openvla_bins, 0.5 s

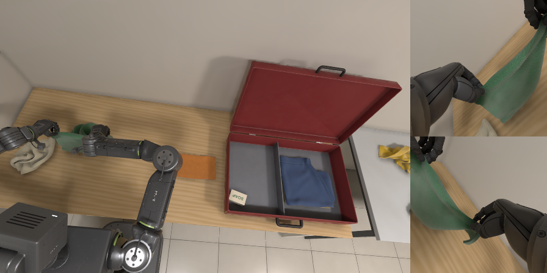R -478 2 985, -15 32 94, -23 -93 28, 0, tips 19 38 102, 21 51 106, 4 47 105, -11 42 103, -23 44 92. L -673 -17 969, -8 33 94, -25 91 -34, 0, tips 14 -37 102, 14 -50 105, 3 -48 104, -11 -44 102, -23 -46 92. Base. Camera 1965, 12 -44 -89

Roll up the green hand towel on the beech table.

175 98 99 144 130 139 0 128 128 128 128 128 128 128 128 128 128 128 128 128 127 128 175 97 100 145 130 127 0 128 128 128 128 128 128 128 128 128 128 128 128 128 128 128 128 128 128
